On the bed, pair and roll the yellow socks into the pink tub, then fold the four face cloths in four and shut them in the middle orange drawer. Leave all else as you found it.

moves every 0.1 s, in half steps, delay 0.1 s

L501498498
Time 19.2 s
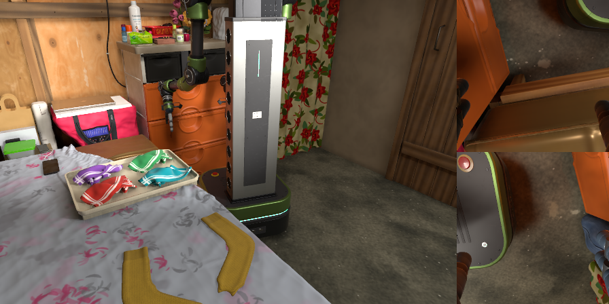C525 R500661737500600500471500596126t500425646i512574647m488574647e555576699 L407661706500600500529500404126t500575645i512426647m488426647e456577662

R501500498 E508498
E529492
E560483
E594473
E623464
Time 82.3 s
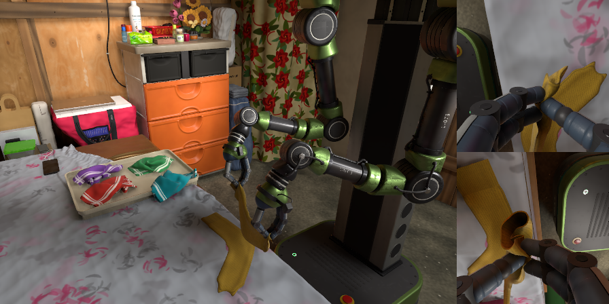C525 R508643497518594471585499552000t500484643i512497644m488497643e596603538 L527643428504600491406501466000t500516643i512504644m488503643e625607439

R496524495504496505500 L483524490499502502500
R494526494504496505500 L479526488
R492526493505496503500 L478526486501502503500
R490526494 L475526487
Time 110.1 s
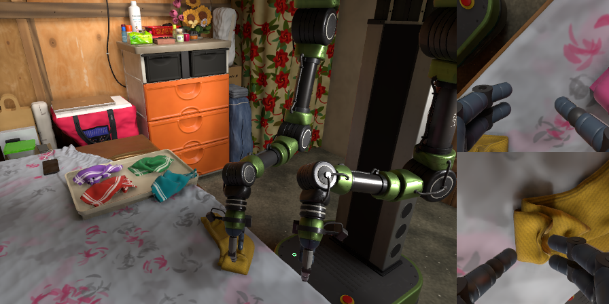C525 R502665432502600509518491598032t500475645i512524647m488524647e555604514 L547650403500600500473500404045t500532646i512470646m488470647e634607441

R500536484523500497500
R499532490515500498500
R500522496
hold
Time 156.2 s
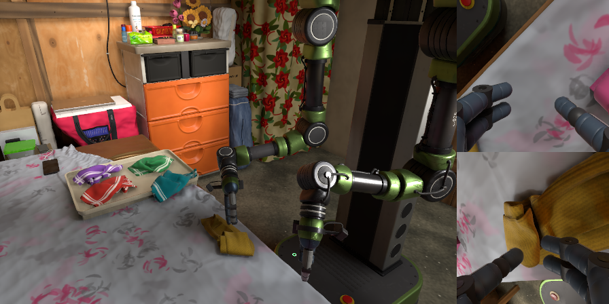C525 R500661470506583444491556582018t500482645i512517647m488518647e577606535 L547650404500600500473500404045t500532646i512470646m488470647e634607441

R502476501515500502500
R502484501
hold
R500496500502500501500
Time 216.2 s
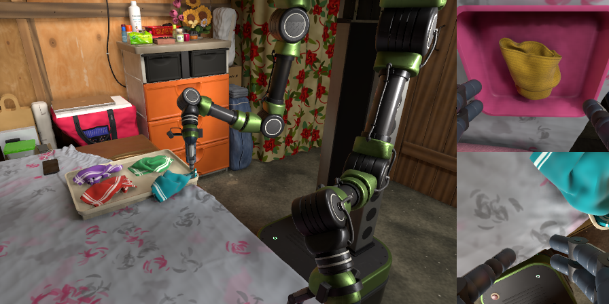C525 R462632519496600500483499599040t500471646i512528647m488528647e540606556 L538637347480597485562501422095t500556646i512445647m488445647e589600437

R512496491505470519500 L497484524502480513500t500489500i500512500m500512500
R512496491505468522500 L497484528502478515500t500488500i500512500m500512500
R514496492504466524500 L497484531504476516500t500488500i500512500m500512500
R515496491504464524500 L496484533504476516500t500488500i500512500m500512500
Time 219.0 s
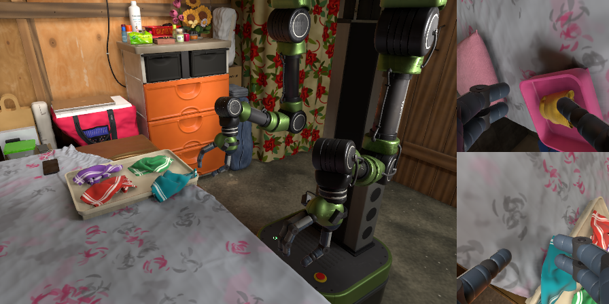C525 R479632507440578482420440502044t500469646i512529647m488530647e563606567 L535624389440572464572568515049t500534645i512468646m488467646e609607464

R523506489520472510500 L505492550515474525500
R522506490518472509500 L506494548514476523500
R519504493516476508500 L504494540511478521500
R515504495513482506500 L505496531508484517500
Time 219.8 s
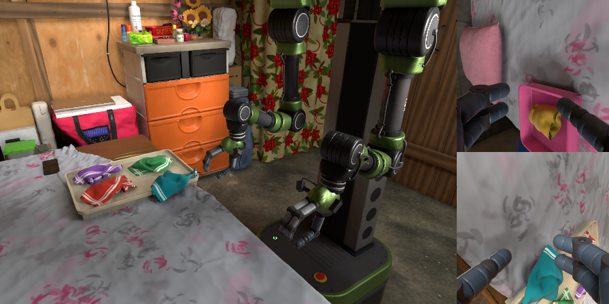C525 R483634504439576481427436477044t500469646i512529647m488530647e563606569 L536622399435564459554576535049t500534645i512468646m488467646e617606472

L500500500
hold
B501496500
B502485500
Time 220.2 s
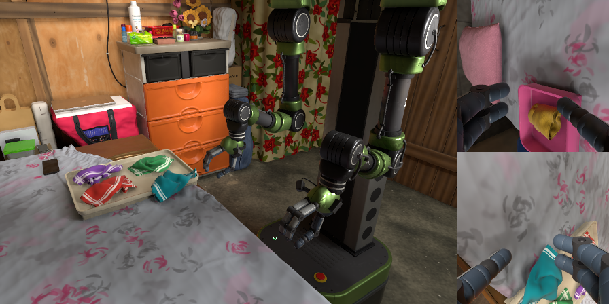C525 R483634504438576481427436477044t500469646i512529647m488530647e562606570 L535623399435564459554576535049t500534645i512468646m488467646e617606472

B504469500
R497502505 B507455500
B508447500
B508446500
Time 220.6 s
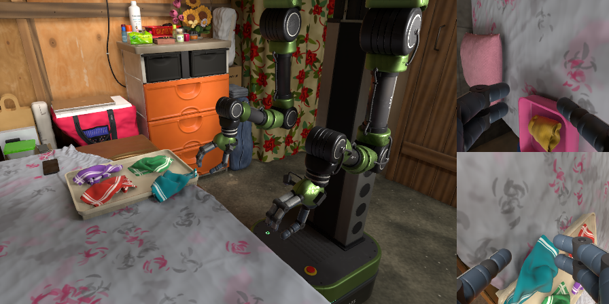C525 R472634518439577481427436477044t500469646i512529647m488530647e551606583 L524622412435564459554577535049t500534645i512468646m488467646e606606485

L503500499 B507452500
B506463500
B503479500
hold
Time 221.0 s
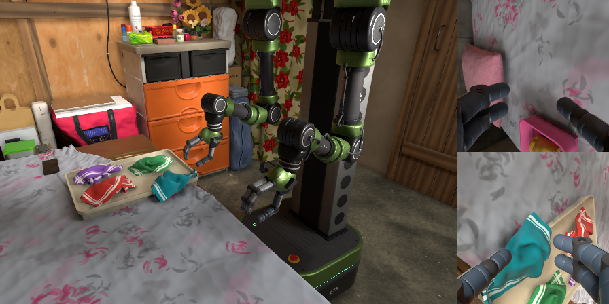C525 R461634530439577480427436478044t500469646i512529647m488530647e541606595 L513622425435564459555576534049t500534645i512468646m488467646e595606498

hold
hold
hold
hold
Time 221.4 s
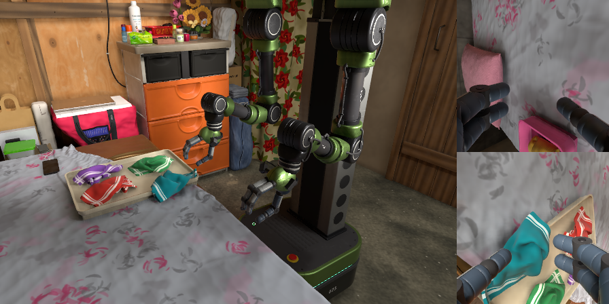C525 R462634529438576481427436477044t500469646i512529647m488530647e541606595 L514623424435564459554576535049t500534645i512468646m488467646e596606498

hold
hold
hold
R500500507497504498500t500505500i500495500m500495500
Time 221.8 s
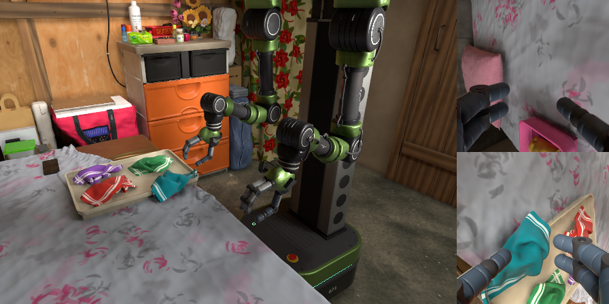C525 R461634530439577481427436477044t500469646i512529647m488530647e541606595 L514623424435564459554576535049t500534645i512468646m488467646e596606498

R499500513494510494500i500494500
R496502521490518489500t500506500m500495500
R493504526487524487500t500503499i500497499m500497499
R492506533484530483500t500510497i500493498m500493498
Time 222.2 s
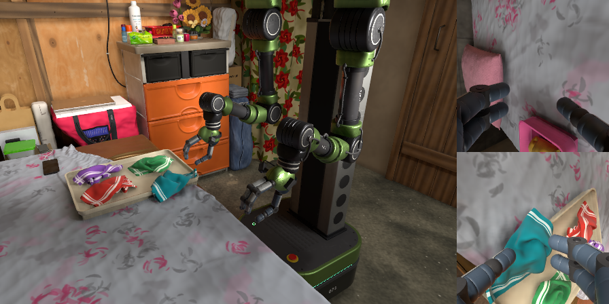C525 R461634532441579482423438486033t500474646i512524647m488525647e542606594 L514623424435564459554576535049t500534645i512468646m488467646e596606498

R491508537481532481500t500503499i500497499m500498499
R490510539481534481500t500506498i500495499m500495499
R490512539479534480500t500496502i500503501m500501501
R490512539481534481500i500503501
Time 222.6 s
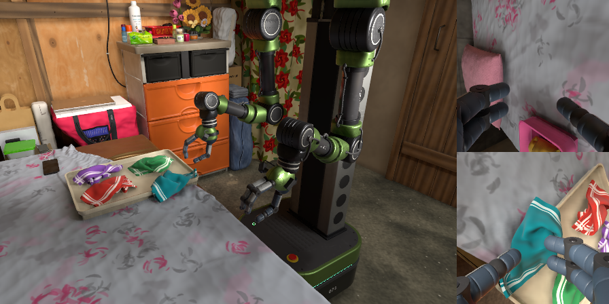C525 R459636538446583484416447507023t500480644i512520646m488521645e544606593 L514623424435564459554576535049t500534645i512468646m488467646e596606498

R490512539479534480500m500502501
R489512540481534481500
R489514538481534481500
R489514538481534481500
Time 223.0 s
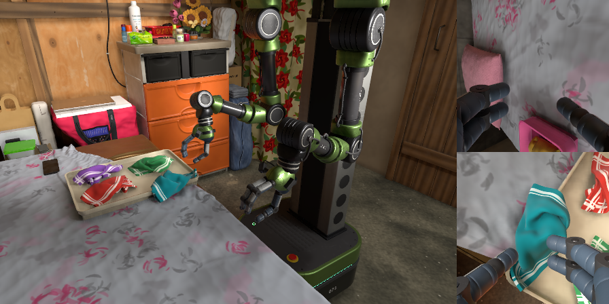C525 R458638544453587484414458529029t500476646i512523647m488522646e545606591 L514623424435564459554576535049t500534645i512468646m488467646e596606498

R489516538481536481500
R488516539484536481500
R486516538486536480500
R486516538489536479500
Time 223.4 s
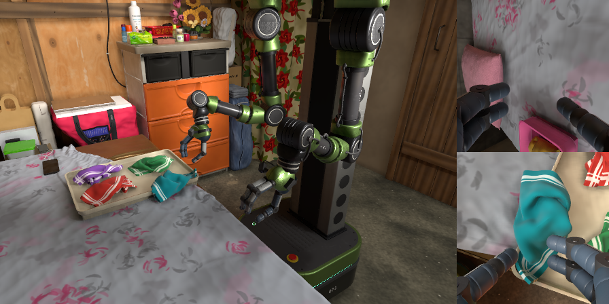C525 R455641550460590485418471549030t500476646i512523647m488522646e545606588 L514623424435564459554576535049t500534645i512468646m488467646e596606498

R486516538492538479500
R485518540494538480500
R484518542494538480500
R484520542494538480500
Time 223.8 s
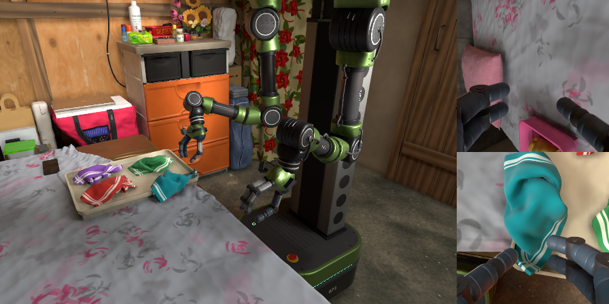C525 R453644557468594488427483566030t500476646i512523647m488522646e542606586 L514623424435564459554576535049t500534645i512468646m488467646e596606498

R485520540494540480500
R486524538496540479500
R485526536496538479500
R488530530496538479500
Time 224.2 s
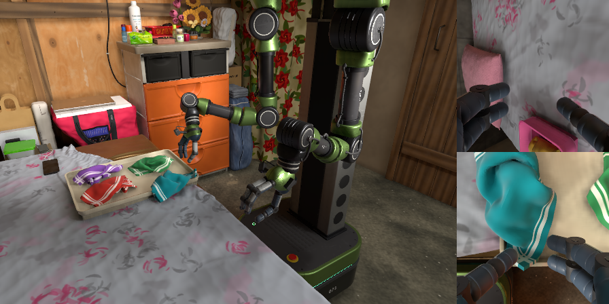C525 R450648563477597492442493581030t500476646i512523647m488522646e538607585 L514623424435564459554576535049t500534645i512468646m488467646e596606498

R489536526496538479500
R489544519499532478500
R490550513501524479500
R491550506503516483500
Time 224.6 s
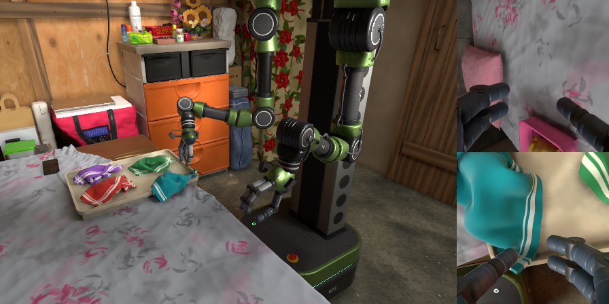C525 R449655567488599494458500591030t500476646i512523647m488522646e534607584 L514623424435564459554576535049t500534645i512468646m488467646e596606498

R493544503506510487500
R497530501
R498514499
hold
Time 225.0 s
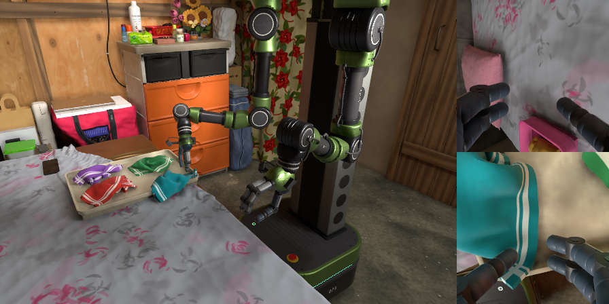C525 R448661567494600497462500592030t500476646i512523647m488522646e531607585 L514622424435564459554576535049t500534645i512468646m488467646e596606498

hold
hold
R504496500500496504500t500503499i500499500m500499500
R507492500499490509500t500506498i500496499m500496499
R512486500499482513500t500503499i500499500m500499500
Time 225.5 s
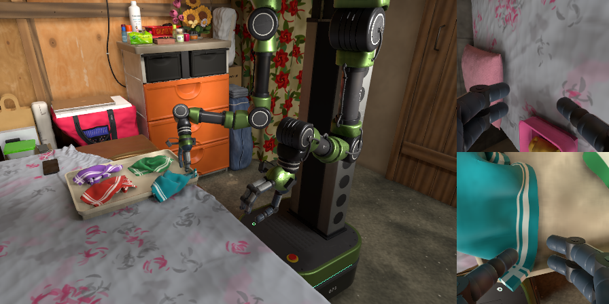C525 R448661567492600497460500592027t500478645i512522646m488522646e532607584 L514623424435564459554576535049t500534645i512468646m488467646e596606498

R514482499500474519500t500505499i500496499m500496499
R519480500500470523500t500498501i500500501m500501501
R519480500499466528500
R519480500499464528500
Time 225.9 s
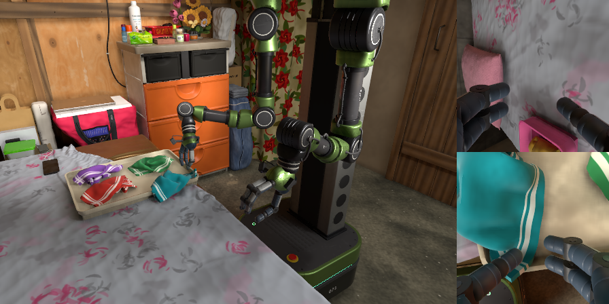C525 R450658567481598494447495584024t500479645i512520647m488520646e538607584 L514623424435564459554576535049t500534645i512468646m488467646e596606498

R519482500499464528500
R519484500499464528500
R519486500499464528500
R519490500500464526500
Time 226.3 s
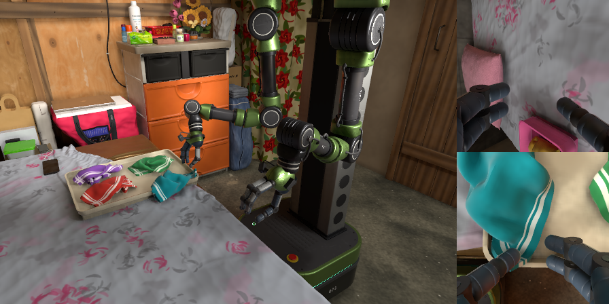C525 R453655566467594488432485572026t500478645i512521647m488521647e545606584 L514623424435564459554576535049t500534645i512468646m488467646e596606498

R519494500503464525500
R516496500509462520500
R516500500514460516500
R516500500518460513500
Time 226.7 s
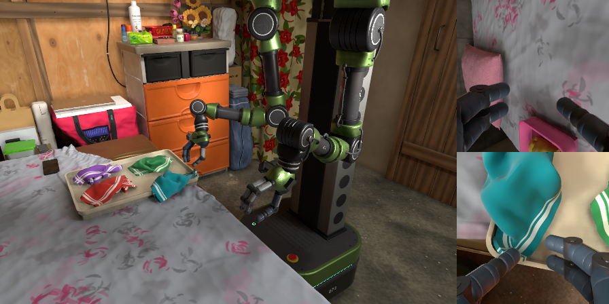C525 R455654566459590484421474556026t500478645i512521647m488521647e550605584 L514622424435564459554576535049t500534645i512468646m488467646e596606498

R517500499519460511500
R517500499520460510500
R517500499520460510500
R516500500520460510500
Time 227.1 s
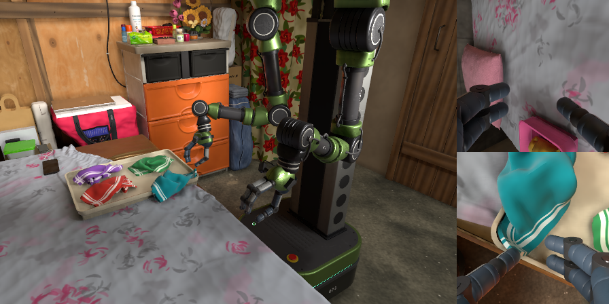C525 R458655566457589484413464533026t500478645i512521647m488521647e552604586 L514622424435564459554576535049t500534645i512468646m488467646e596606498

R516500500520460510500
R514500499520460510500
R514500499520460510500
R513500501520460510500
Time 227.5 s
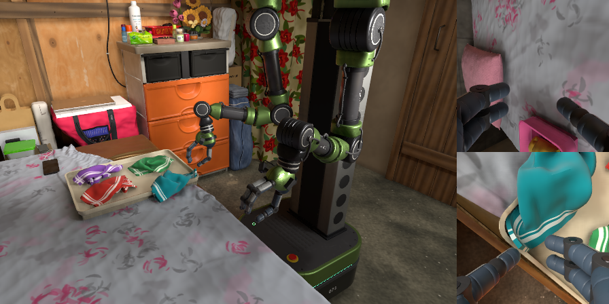C525 R460655566456588484410457509026t500478645i512521647m488521647e554604587 L514623424435564459554576535049t500534645i512468646m488467646e596606498

R512500500520460510500
R509502501520460513500
R507504500520460510500
R504510500517460506500
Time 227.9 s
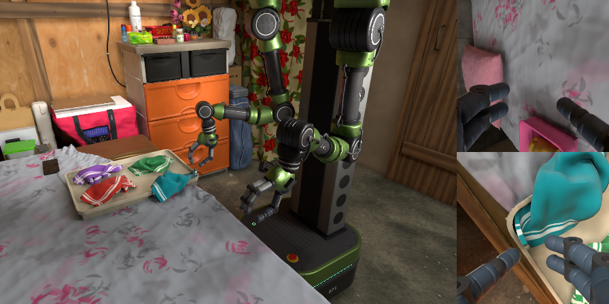C525 R461655566454587483414451484026t500478645i512521647m488521647e556603590 L514623424435564459554576535049t500534645i512468646m488467646e596606498

R501518498516462500500
R497530498512468496500
R495540497510476492500
R494542499505482491500
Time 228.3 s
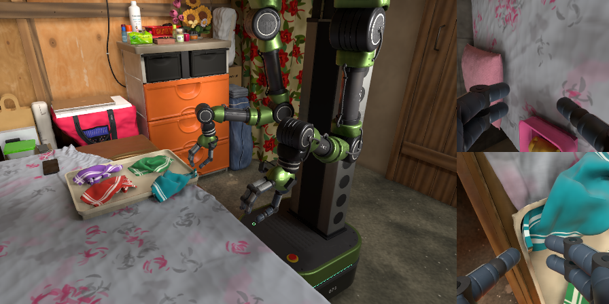C525 R461659566458589481419454464026t500478645i512521647m488521647e554604590 L514622424435564459554576535049t500534645i512468646m488467646e596606498

R495536497504486493500
R497524498
hold
hold
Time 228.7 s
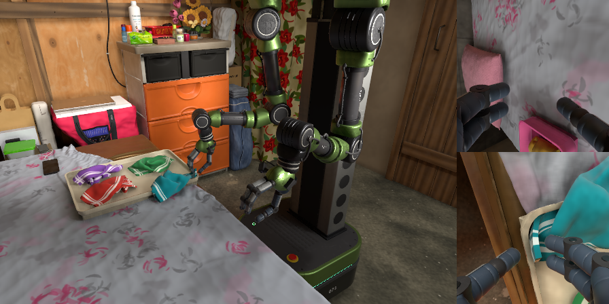C525 R461664565462591481420458459026t500478645i512521647m488521647e551604590 L514623424435564459554576535049t500534645i512468646m488467646e596606498

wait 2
Rt500505500i500494500m500494500
hold
Rt500505500i500494500
Rt500505500i500494500m500494500
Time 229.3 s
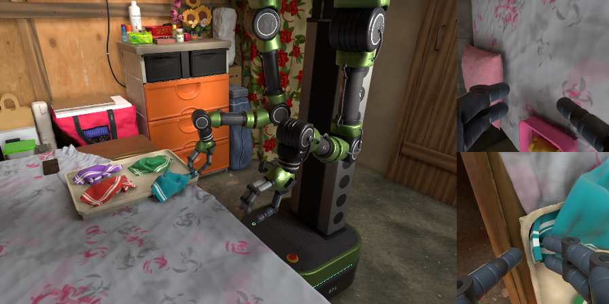C525 R461664565462591481420458458017t500482645i512517647m488517647e551604590 L514623424435564459554576535049t500534645i512468646m488467646e596606498

Rt500505500i500494500m500494500
Rt500505500i500494500m500494500
Rt500505500i500493499m500494499
Rt500505500i500493499m500494499
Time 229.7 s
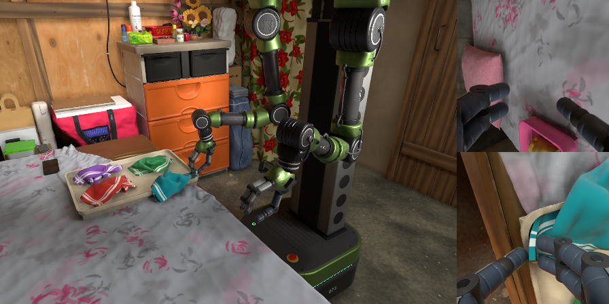C525 R461664565462591481420458458006t500487645i512510647m488511647e551604590 L514623424435564459554576535049t500534645i512468646m488467646e596606498

Rt500505500i500494500m500494500
Rt500505500i500495500
Rt500506500i500494500m500495500
Rt500507499m500493499
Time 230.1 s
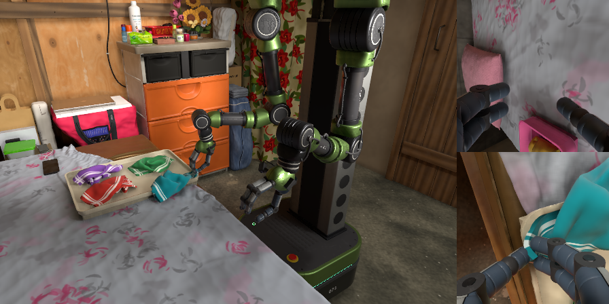C525 R460664565462591481420458458000t500490647i512506648m488507648e551604590 L514623424435564459554576535049t500534645i512468646m488467646e596606498

Rt500508496i500493497m500493497
Rt500520489i500483491m500483492
Rt500529482i500476486m500476487
Rt500531481i500474486m500474486
Ri500475486m500475486
Rt500529482
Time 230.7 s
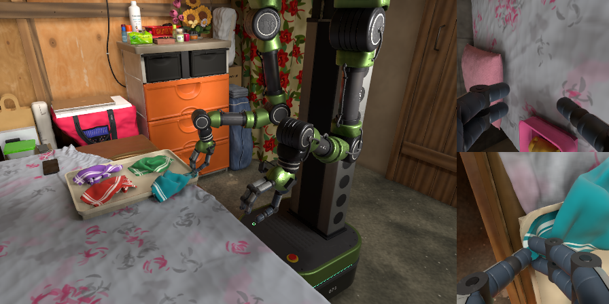C525 R460664565462590481420457458000t500493646i512504647m488505647e551604590 L514623424435564459554576535049t500534645i512468646m488467646e596606498

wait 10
R496488495498498503500
R489474487496496507500
R481454477492494514500
R473440467489492519500
R467428461485490524500
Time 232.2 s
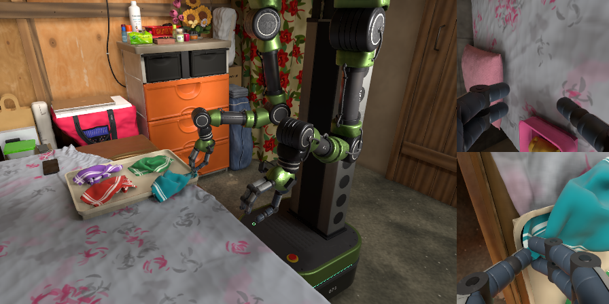C525 R458660563459588477422453458000t500493646i512503647m488505647e551604590 L514623424435564459554576535049t500534645i512468646m488467646e596606498

R464422455484488526500
R465416450484488526500
R463414449484486526500
R466414449483486525500
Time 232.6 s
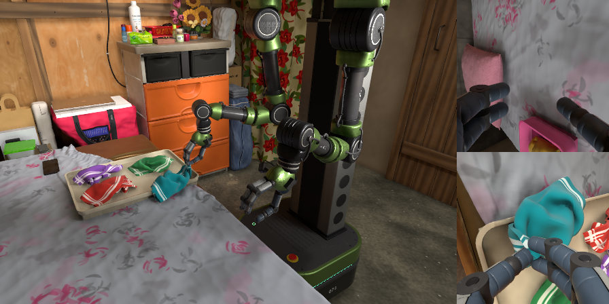C525 R453647555449580467432440458000t500493646i512503647m488505647e550605591 L514622424435564459554576535049t500534645i512468646m488467646e596606498

R467416447481486524500
R470416446481486524500
R468416445481486524500
R471416445483486525500
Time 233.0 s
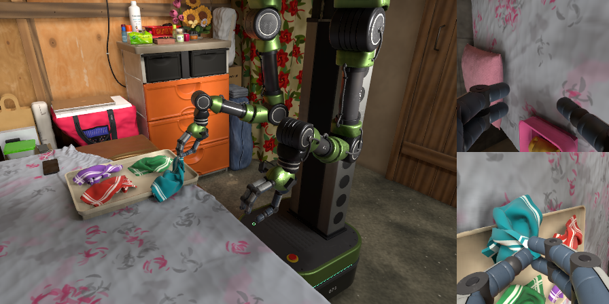C525 R447633546442569456444427460000t500494646i512503647m488504647e547605590 L514623424435564459554576535049t500534645i512468646m488467646e596606498

R472418443481484524500
R474418442481484524500
R474418439481484524500
R478418437483484520500
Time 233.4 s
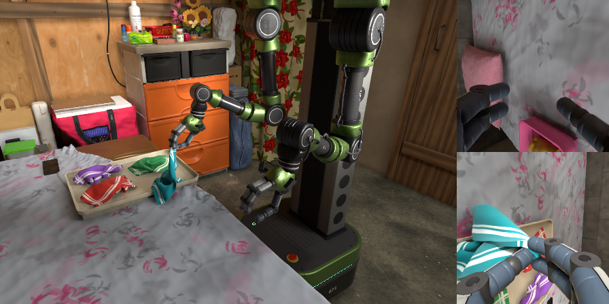C525 R442620536439556444457417464000t500494646i512503647m488504647e543606589 L514623424435564459554576535049t500534645i512468646m488467646e596606498

R479420435482484517500
R482420433483482516500
R486422431483482516500
R490424428483480513500
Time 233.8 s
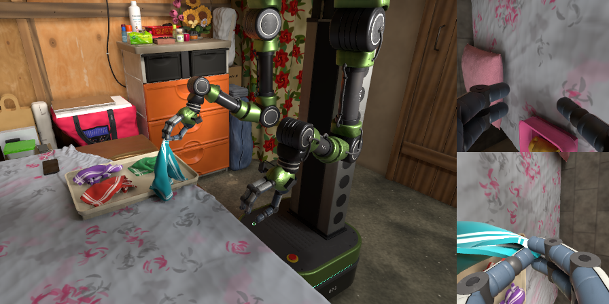C525 R439607525439545434469411468000t500494646i512503647m488504647e536607587 L514623424435564459554576535049t500534645i512468646m488467646e596606498

R491426427483482513500
R493426423483480513500
R496430422483482513500
R500430420484482511500
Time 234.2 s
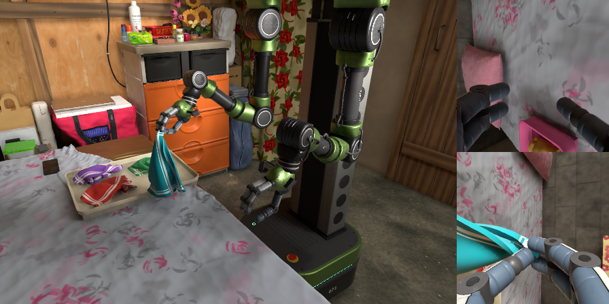C525 R437595513444534424478406474000t500494646i512503647m488504647e527607583 L514623424435564459554576535049t500534645i512468646m488467646e596606498

R500434420484482511500
R501436421485482512500
R503442427485484512500
R505450438488486509500
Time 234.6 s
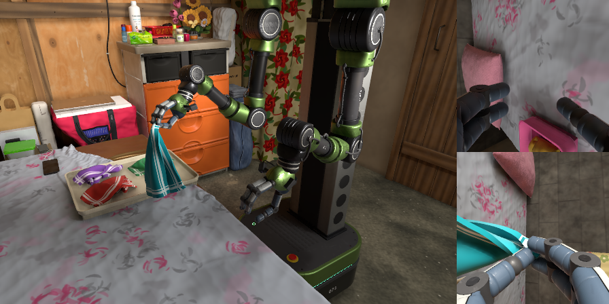C525 R437584499450524417486403480000t500494646i512503647m488504647e520606578 L514623424435564459554576535049t500534645i512468646m488467646e596606498

R506462452491488506500
R504476470
R504488486496496502500
R502494497
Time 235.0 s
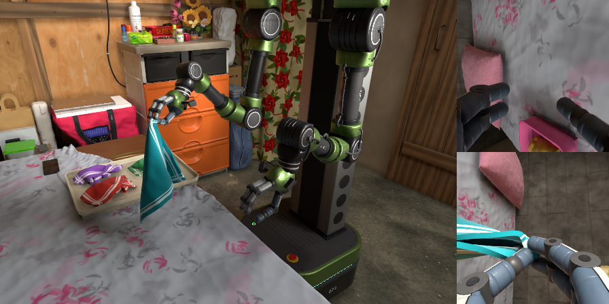C525 R438578492454519413491402484000t500494646i512503647m488504647e517605575 L514623424435564459554576535049t500534645i512468646m488467646e596606498

hold
R502498501499500502500
hold
R502498501
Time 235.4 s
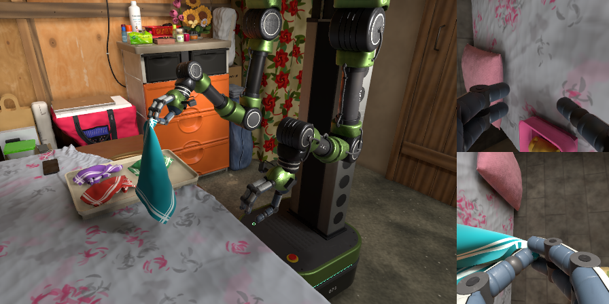C525 R438578491454517413491402485000t500494646i512503647m488504647e517605575 L514623424435564459554576535049t500534645i512468646m488467646e596606498

hold
hold
hold
hold
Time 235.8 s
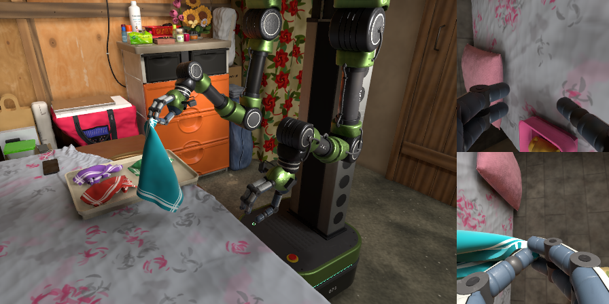C525 R438578491454517413492402485000t500494646i512503647m488504647e517605575 L514623424435564459554576535049t500534645i512468646m488467646e596606498

hold
hold
hold
hold
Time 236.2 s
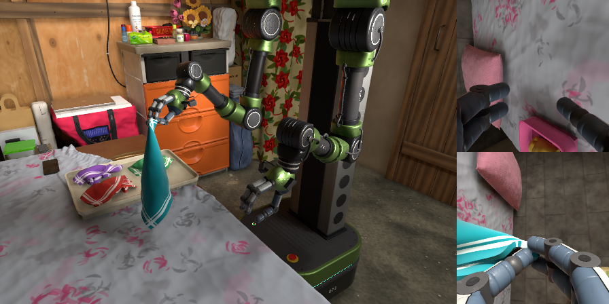C525 R438578491454517413492402485000t500494646i512503647m488504647e517605575 L514623424435564459554576535049t500534645i512468646m488467646e596606498

hold
hold
hold
hold
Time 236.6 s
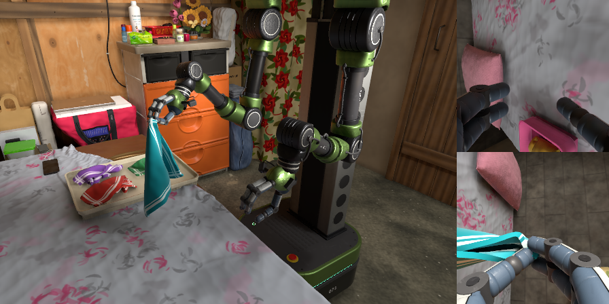C525 R438578491454517413492402485000t500494646i512503647m488504647e517605575 L514623424435564459554576535049t500534645i512468646m488467646e596606498

hold
hold
hold
hold
